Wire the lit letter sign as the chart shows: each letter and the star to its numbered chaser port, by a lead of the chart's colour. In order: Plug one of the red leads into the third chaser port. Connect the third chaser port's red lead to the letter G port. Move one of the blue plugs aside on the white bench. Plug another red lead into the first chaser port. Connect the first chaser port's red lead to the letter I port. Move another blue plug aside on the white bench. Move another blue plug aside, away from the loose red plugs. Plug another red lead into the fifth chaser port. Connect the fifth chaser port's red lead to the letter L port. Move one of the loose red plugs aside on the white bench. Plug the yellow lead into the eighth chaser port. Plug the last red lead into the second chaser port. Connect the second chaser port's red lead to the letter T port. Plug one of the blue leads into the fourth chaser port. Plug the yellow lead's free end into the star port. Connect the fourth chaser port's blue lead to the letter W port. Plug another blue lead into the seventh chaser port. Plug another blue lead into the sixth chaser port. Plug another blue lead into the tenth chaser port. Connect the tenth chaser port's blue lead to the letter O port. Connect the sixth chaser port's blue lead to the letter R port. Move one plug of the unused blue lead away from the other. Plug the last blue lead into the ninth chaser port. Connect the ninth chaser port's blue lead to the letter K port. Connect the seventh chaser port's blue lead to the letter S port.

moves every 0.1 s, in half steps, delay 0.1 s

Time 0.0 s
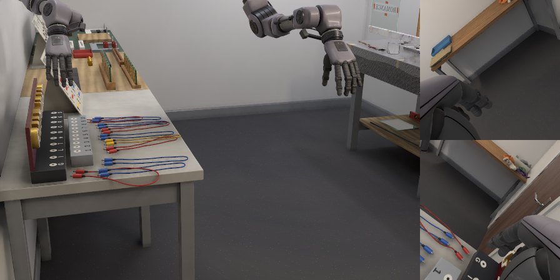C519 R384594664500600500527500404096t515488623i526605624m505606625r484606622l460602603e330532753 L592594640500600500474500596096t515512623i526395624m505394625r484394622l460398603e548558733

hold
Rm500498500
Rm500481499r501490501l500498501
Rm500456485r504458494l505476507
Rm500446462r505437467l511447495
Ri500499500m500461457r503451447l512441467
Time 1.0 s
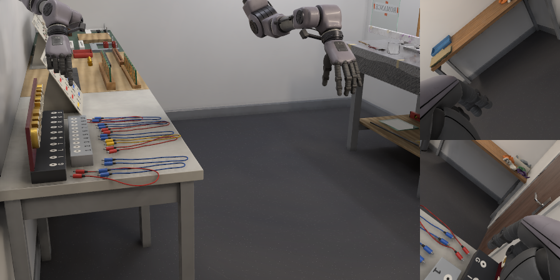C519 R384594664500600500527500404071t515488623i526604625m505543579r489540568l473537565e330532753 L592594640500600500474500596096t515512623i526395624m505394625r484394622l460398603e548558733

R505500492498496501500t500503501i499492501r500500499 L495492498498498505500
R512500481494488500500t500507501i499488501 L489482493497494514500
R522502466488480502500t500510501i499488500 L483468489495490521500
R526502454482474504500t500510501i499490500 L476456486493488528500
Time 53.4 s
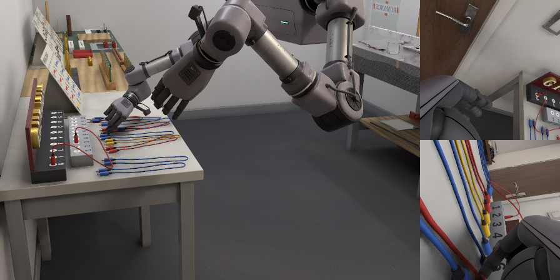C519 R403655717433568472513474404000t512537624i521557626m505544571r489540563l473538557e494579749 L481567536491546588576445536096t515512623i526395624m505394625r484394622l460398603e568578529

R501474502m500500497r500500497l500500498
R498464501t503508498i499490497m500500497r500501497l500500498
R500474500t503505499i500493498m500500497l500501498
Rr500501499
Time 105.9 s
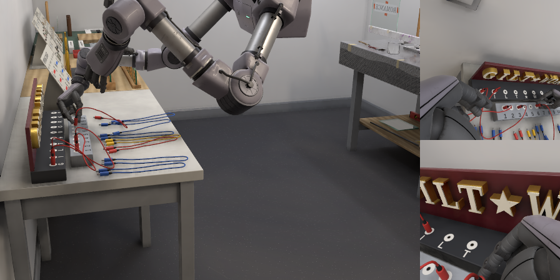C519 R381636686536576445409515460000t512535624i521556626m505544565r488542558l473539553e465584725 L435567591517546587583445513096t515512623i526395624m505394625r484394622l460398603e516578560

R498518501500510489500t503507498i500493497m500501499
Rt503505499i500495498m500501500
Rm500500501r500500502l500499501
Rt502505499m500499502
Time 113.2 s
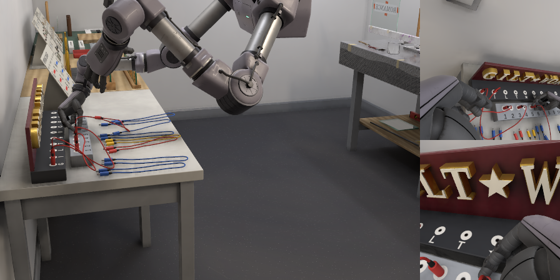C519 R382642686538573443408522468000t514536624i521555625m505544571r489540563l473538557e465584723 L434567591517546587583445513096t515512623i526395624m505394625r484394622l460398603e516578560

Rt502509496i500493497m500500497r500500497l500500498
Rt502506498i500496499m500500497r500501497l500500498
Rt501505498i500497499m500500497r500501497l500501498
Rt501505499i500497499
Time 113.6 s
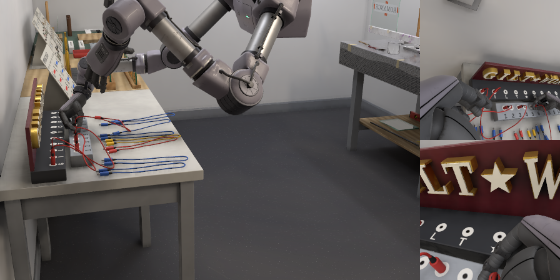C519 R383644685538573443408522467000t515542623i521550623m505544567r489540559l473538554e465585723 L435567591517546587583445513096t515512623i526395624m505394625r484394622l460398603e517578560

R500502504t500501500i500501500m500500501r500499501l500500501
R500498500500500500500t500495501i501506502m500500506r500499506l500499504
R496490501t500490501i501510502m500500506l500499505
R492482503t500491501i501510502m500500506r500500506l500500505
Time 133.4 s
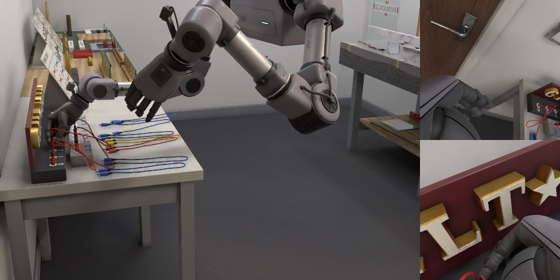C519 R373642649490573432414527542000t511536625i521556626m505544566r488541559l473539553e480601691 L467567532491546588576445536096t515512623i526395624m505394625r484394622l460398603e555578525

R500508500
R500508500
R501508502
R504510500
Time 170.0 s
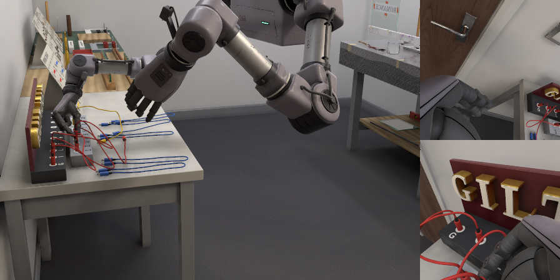C519 R388637657548576457420518442000t511535624i521556626m505544565r488542558l472540552e464590707 L467567532491546588576445536096t515512623i526395624m505394625r484394622l460398603e555578525

Rt503505499i500494498m500500501l500499501
Rt504505499i500493498m500500502r500499501
Rr500499502l500499502
R500502500m500500502
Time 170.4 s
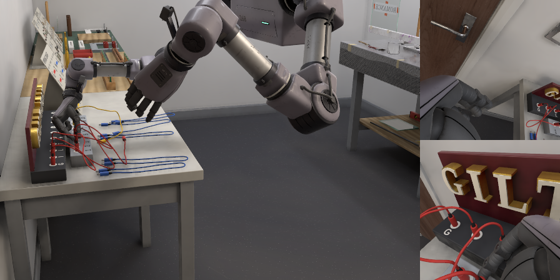C519 R388640657550574455419521445001t513534624i521556626m505544566r488542558l473539553e463589705 L467567532491546588576445536096t515512623i526395624m505394625r484394622l460398603e555578525

hold
hold
hold
hold
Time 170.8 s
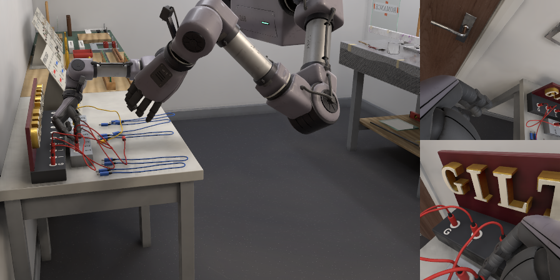C519 R388640657550574455419521445001t514534625i521556627m505544568r488541560l473539554e463590705 L467567532491546588576445536096t515512623i526395624m505394625r484394622l460398603e555578525

hold
R499502503t502508498i499491497
R497504503497500499500t502509497i499490496m500500499r500500499l500500499
R499506503m500500498r500501499
R500508500r500501498l500501499
R500510500t502510498m500500498l500501499
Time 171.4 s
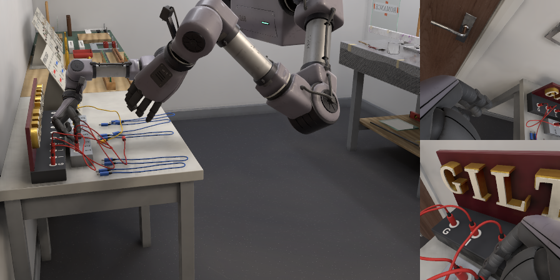C519 R388641657550574454419521445001t513534624i521555626m505544567r488541559l473539554e462589705 L467567532491546588576445536096t515512623i526395624m505394625r484394622l460398603e555578525

R500508500
R500508500
R503510501
R504510500t502511497i499490497
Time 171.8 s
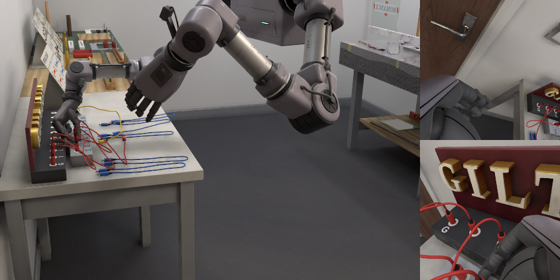C519 R388642657550574454419521445001t513534625i521555626m505544565r488542558l472540553e462589704 L467567532491546588576445536096t515512623i526395624m505394625r484394622l460398603e555578525

R505512502t502513496i499489496m500501499r500500499l500500499
Rt503514496i499487495r500501499
Rt503516495i499485494m500501498r500501499
R506508500t503518494i499484493l500501499
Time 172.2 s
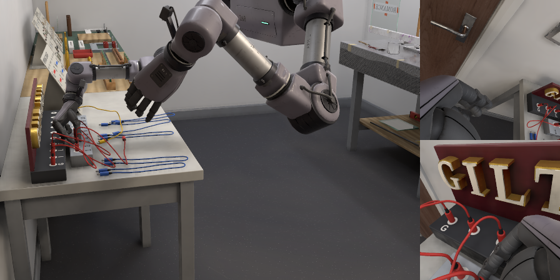C519 R388643657550574454419521445001t514534625i521555626m505545564r488542557l472540552e462589704 L467567532491546588576445536096t515512623i526395624m505394625r484394622l460398603e555578525

Rt503519493i499483492r500500499
Rt503519494
R503506501t503514496i499489495m500499503r500499502l500499502
R501504502t502505498i500499498m500498507r500499505l501497505
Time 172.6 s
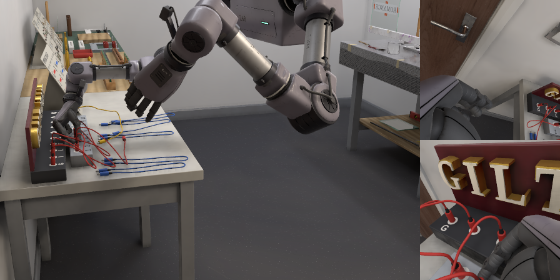C519 R388643657550574454419521445001t513534625i521554626m505545563r488543556l472540551e462589704 L467567532491546588576445536096t515512623i526395624m505394625r484394622l460398603e555578525

R501498502t502499500i501506500m500499506r500497507l500499506
R500490500t502498500i501506500m500499508r500498507l500498506
R501480497502500499500i500504500m500500506r500499505l500499504
R505474496503500497500t501498500
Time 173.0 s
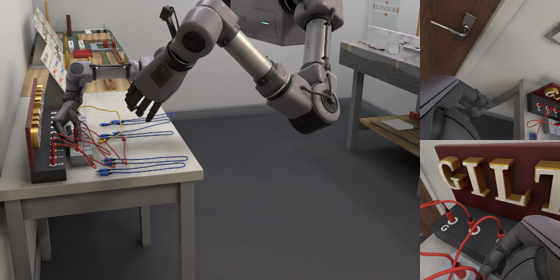C519 R388643657550574454419521445003t515533624i522560625m505543570r489540563l473538557e462589704 L467567532491546588576445536096t515512623i526395624m505394625r484394622l460398603e555578525

R505482496
Rt499500500i500499500
Rt500501500
hold
Rt500502500i500499500
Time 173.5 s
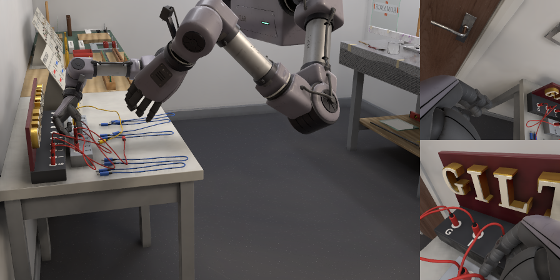C519 R389639657551573455419523445006t515532625i522561625m505543574r489540566l473537559e463589705 L467567532491546588576445536096t515512623i526395624m505394625r484394622l460398603e555578525

R498498501t500505500i500496500
R496498501
Rt500504499i500497499
Rt501513495i499488495m500500497r500500498l500501498
Rt502521492i498481492r500500497l500500497
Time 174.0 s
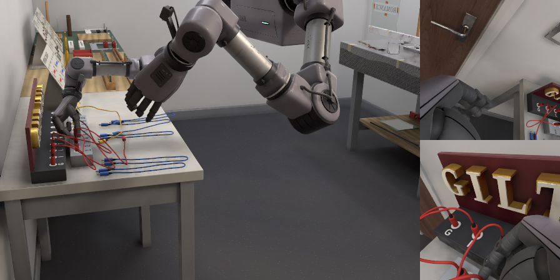C519 R388639657551573455419523445000t515537624i521557625m505543574r489540566l473537559e462589705 L467567532491546588576445536096t515512623i526395624m505394625r484394622l460398603e555578525

Rt502520492i498481491m500500497r500500497
R503506501t503521491i498480490m500500497r500500497l500500498
R506512500t504519492i499483491m500500497r500500497l500500498
R509518501t504516494i499485493m500500497r500500497l500500498
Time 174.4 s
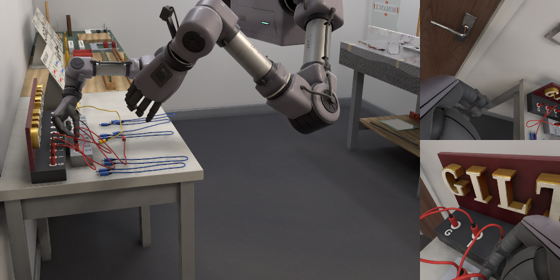C519 R388639657551573455419523445000t513540623i521553624m505544570r489540562l473537556e463589705 L467567532491546588576445536096t515512623i526395624m505394625r484394622l460398603e555578525

R513522501t503515494i499487494m500500497r500501497l500500498
R515528501t503514495i499488495m500500497r500501497l500501498
R515532501t503514495m500500497l500501498
R515532501m500500497r500501498l500501498
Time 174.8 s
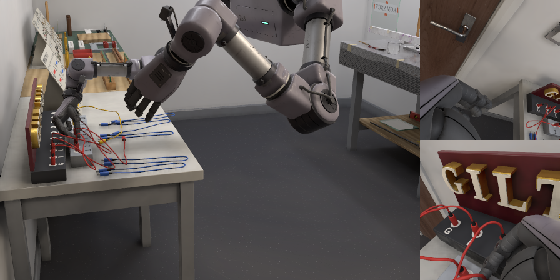C519 R389640657551574455419522445000t514540623i521553624m505544567r488541559l473538554e463590706 L467567532491546588576445536096t515512623i526395624m505394625r484394622l460398603e555578525

R512530504t502514495i499489495m500501498
R515530505m500501498r500501499l500501499
Rm500501499r500501499
Rt501518493i499487494l500501499
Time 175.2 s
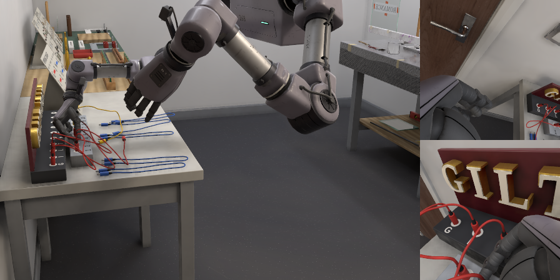C519 R389641656551573455419521445000t516538624i521553624m505544564r488542556l473539552e463590705 L467567532491546588576445536096t515512623i526395624m505394625r484394622l460398603e555578525

Rt502519493i499486494
R515526505
R508514504t501513495i499491496m500499502r500499502l500500502
R499502503t500500499i500503500m500499506r500497506l501498505
R489492510504500499500t500491501i501510502m500498508r500499507l500499506
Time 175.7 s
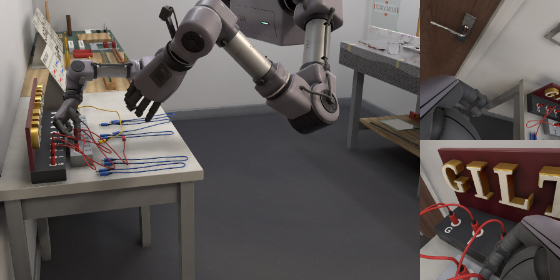C519 R389641656551573455419522445000t515538624i521553624m505544564r488542557l472540552e463590705 L467567532491546588576445536096t515512623i526395624m505394625r484394622l460398603e555578525

R481480518508502499500t500490501i501511502m500499508r500500507l500499505
R478462516517504500500i501509501m500500506r500499505l500499504
R487452511530508500500i500503500m500501503r500499503
R501448508541512502500t500499500
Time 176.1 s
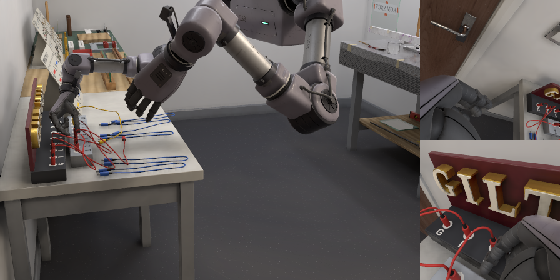C519 R386637660551576459419526448009t515529624i522564626m505543573r489541565l473538558e461588705 L467567532491546588576445536096t515512623i526395624m505394625r484394622l460398603e554578525

R513448512548516504500
R528458524554516508500
R540470534555516510500
R550480543554516514500
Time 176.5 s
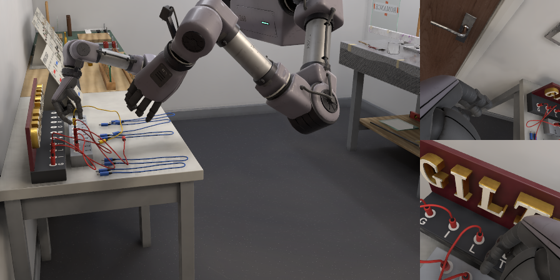C519 R388626665544589484412538470011t515528624i522565625m505544574r489540566l473537559e464591701 L467567532491546588576445536096t515512623i526395624m505394625r484394622l460398603e554578525

R555488550553516517500
R560494553550514520500
R560498553548510521500
R563502556548508525500
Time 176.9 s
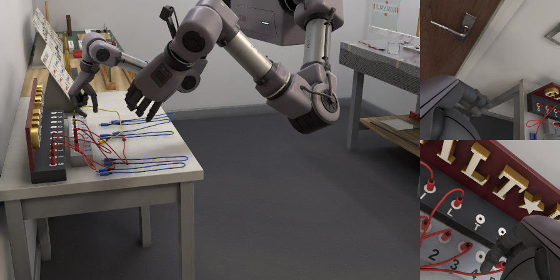C519 R398624674533594509406533492011t515528624i522565625m505544574r489540566l473537559e476599697 L467567532491546588576445536096t515512623i526395624m505394625r484394622l460398603e554578525

R564508558546508528500
R563518556545506530500
R561528554544504533500
R556544548542502534500
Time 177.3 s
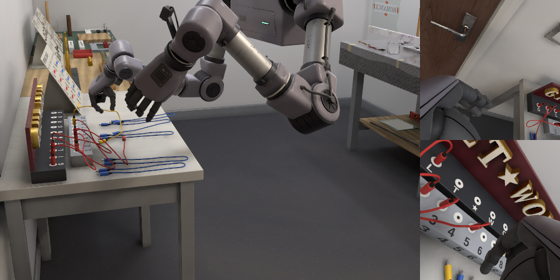C519 R411626689513590541401511507011t515528624i522565625m505544574r489540566l473537559e496606694 L467567532491546588576445536096t515512623i526395624m505394625r484394622l460398603e554578525

R549556542538498533500t500501500
R537564531532496529500
R530568523529494526500
R519566512523494521500
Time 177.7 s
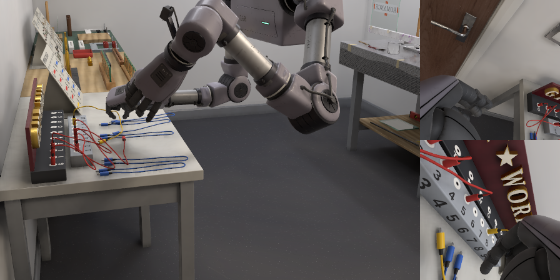C519 R419636697493578563401487506010t515529624i522565625m505544574r489540566l473537559e519608695 L467567532491546588575445536096t515512623i526395624m505394625r484394622l460398603e554578525

R513560506514494516500
R505550502510496511500
R503540503507496508500
R503522501
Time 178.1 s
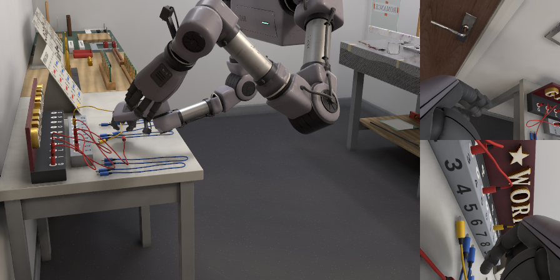C519 R421647699483569571403476501010t515529624i522565625m505544574r489540566l473537559e526607697 L467567532491546588576445536096t515512623i526395624m505394625r484394622l460398603e554578525

hold
hold
R499500498
R499502498
R499510498
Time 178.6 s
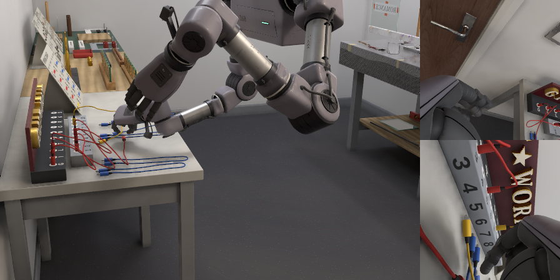C519 R421649699482568571403475500010t515529624i522565625m505544574r489540566l473537559e526607698 L467567532491546588576445536096t515512623i526395624m505394625r484394622l460398603e555578525

R500520500
R500528500
R500528500
R500524500
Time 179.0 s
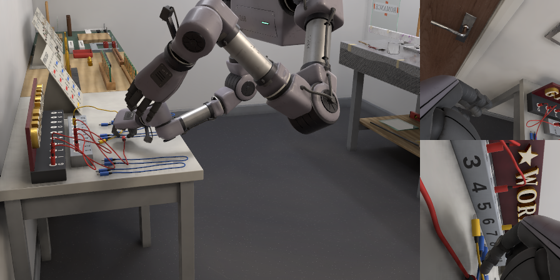C519 R421654699482568571403475500010t515529624i522565625m505544574r489540566l473537559e526607698 L467567532491546588575445536096t515512623i526395624m505394625r484394622l460398603e555578525

R500518500
R502514499500500500500
hold
R501508504t506498501
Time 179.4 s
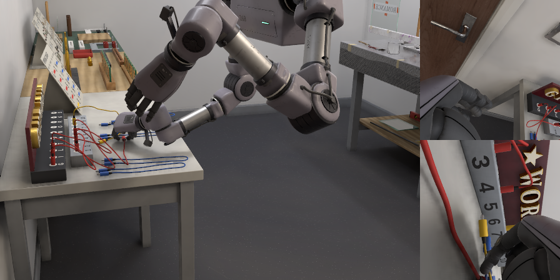C519 R421656698482568571403475500009t510530624i522565625m505544574r489540566l473537559e525607697 L467567532491546588576445536096t515512623i526395624m505394625r484394622l460398603e555578525

Rt507497501
Rt506499501i500499500
Rt505503501i500496500
Rt504503501
Rt504504501i499496500
Rt504505500i499495500
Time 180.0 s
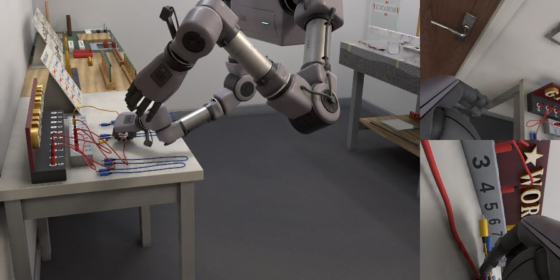C519 R421656698482568571403475500006t511532624i522562626m505544574r489540566l473537559e525607697 L467567532491546588576445536096t515512623i526395624m505394625r484394622l460398603e555578525

Rt504506500
Rt504506500i499494500
Rt503502500i500497500
Rt503505499i499494498m500500499
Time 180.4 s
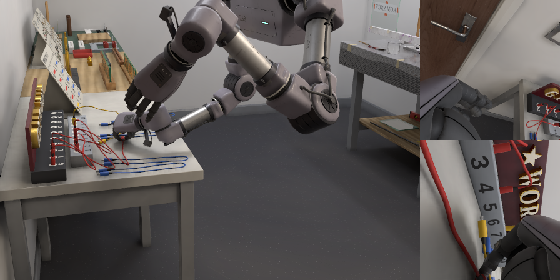C519 R421655698481568571403474499001t512536625i521559626m505544574r489540566l473537559e525607697 L467567532491546588576445536096t515512623i526395624m505394625r484394622l460398603e555578525

Rt503509497i499490496m500500497r500500497l500500498
Rt504512496i499487495
R505500502m500500497r500500497l500500497
R506490504i499486495m500500497r500500497
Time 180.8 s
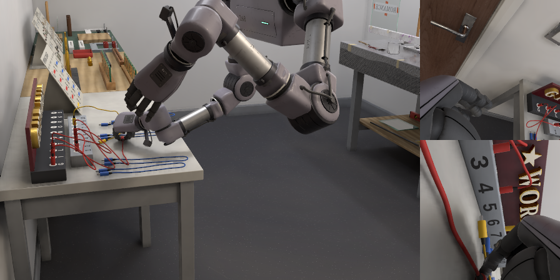C519 R421655698481568571404474499000t513537624i521558626m505544571r489540563l473537558e525607697 L467567532491546588576445536096t515512623i526395624m505394625r484394622l460398603e555578525

R503474503t503511497m500500497l500500498
R500466500t502508498i499490497m500500497r500500497l500500498
R499476498500500500500t502506499i499494498m500500497r500501497l500500498
Rr500501498l500501498
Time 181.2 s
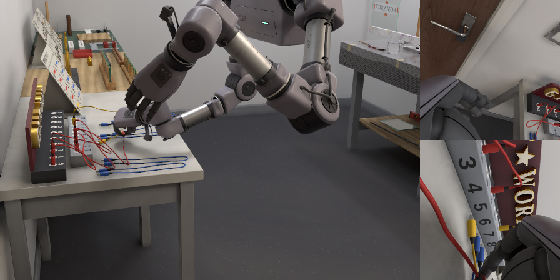C519 R421651699482568571403474500000t512536624i521557626m505544568r489540560l473537555e526607698 L467567532491546588576445536096t515512623i526395624m505394625r484394622l460398603e555578525

Rt502507498
Rr500501501l500501500
R500498500
R501484497494500500500t502506498i500494498m500500501r500500501
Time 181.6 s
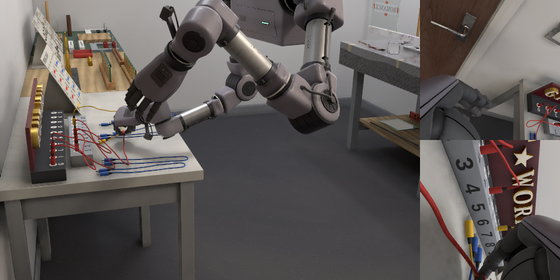C519 R421650699482568571403474499000t512536625i521558626m505544566r488542559l473538554e526607698 L467567532491546588576445536096t515512623i526395624m505394625r484394622l460398603e555578525

R500466494487502500500l500500501
R498446490481504501500m500500502
R496434484474506499500r500500501
R492426477466508500500
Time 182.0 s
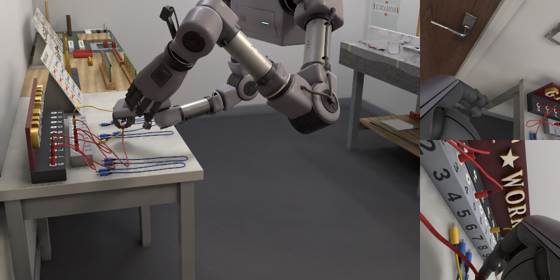C519 R421642697483575563403474504000t513536624i521557626m505544568r488541560l473539554e527607697 L467567532491546588576445536096t515512623i526395624m505394625r484394622l460398603e555578525

R485420471458510501500
R478428463452510498500
R471440455449510500500t502508498i500493498m500500499r500500499l500500499
R462456448449510500500m500500498
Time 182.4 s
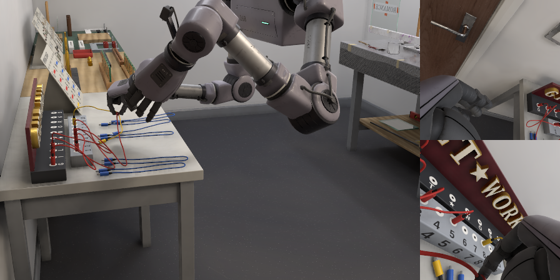C519 R418627689486592537404478518000t513536624i521557626m505544568r488541560l473539555e523608695 L467567532491546588576445536096t515512623i526395624m505394625r484394622l460398603e555578525

R455472442446512498500
R444484442446512498500t501505499i499494498
R436490447449510500500m500500501
R424494455452510498500t502506498l500500501
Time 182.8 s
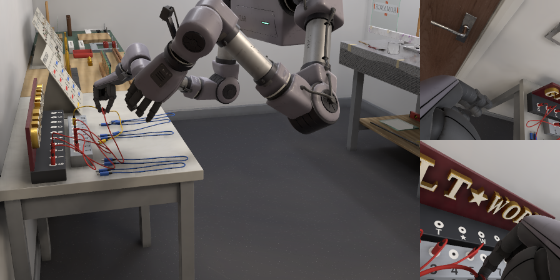C519 R408622676488599501406489532000t512536625i521557626m505544566r488541559l473539554e510608693 L467567532491546588575445536096t515512623i526395624m505394625r484394622l460398603e555578525

R416496463454510498500t502507498i500493498
R406498471460508500500t502508498i500493497m500500499l500501500
R401502479462508501500t502509498i500492497r500500499l500501499
R401514485463508499500m500501498l500501498
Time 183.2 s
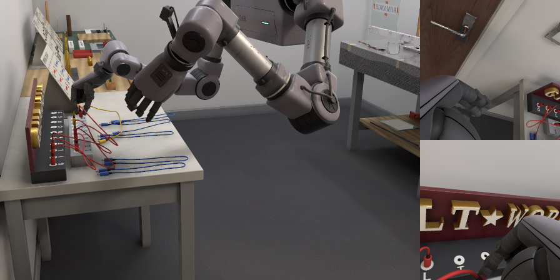C519 R390622667489595471408501540000t512536624i521557626m505544567r488541559l473539554e493605697 L467567532491546588575445536096t515512623i526395624m505394625r484394622l460398603e555578525

R411528490463508499500t502508498r500501498
R432544495464508500500
R451556499464508500500
R471560502470506500500
